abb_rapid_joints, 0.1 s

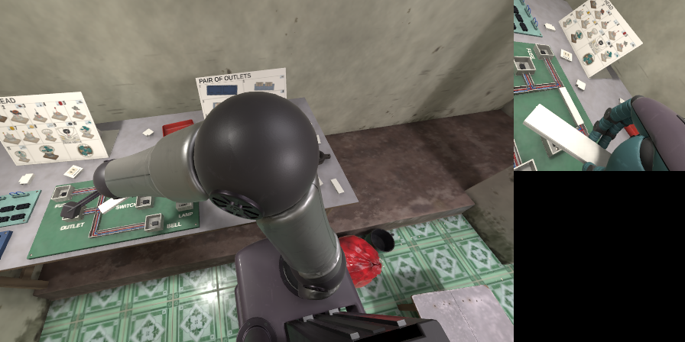R joints -67 22 -8 104 -46 21 65, 364 454 1080, 9 6 -99, 82 57 11, 22, tips 15 26 124, 23 64 125, 7 63 125, -10 43 56, -22 42 51. Torso joints 735. Base. Camera 10 141 1608, 54 -11 -83, -20 -98 0
MoveAbsJ [-67.2,21.5,-7.7,103.8,-45.7,20.8,64.7], vmax, fine, tool0;
g_MoveTo 22.0;
Set_thumb [15.3,26.4,124.3];
Set_index [23.5,63.7,125.2];
Set_middle [6.9,63.2,125.2];
Set_ring [-10.2,43.2,55.7];
Set_little [-21.8,41.5,51.1];
Set_torso [734.9];
Set_base [0.0,0.0,0.0];

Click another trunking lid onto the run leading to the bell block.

MoveAbsJ [-81.4,35.1,-16.2,92.4,-50.6,30.6,87.8], vmax, fine, tool0;
g_MoveTo 6.8;
Set_thumb [15.5,39.7,121.2];
Set_index [23.1,58.0,123.2];
Set_middle [6.4,56.3,122.4];
Set_ring [-10.4,43.6,55.4];
Set_little [-21.2,41.0,51.8];
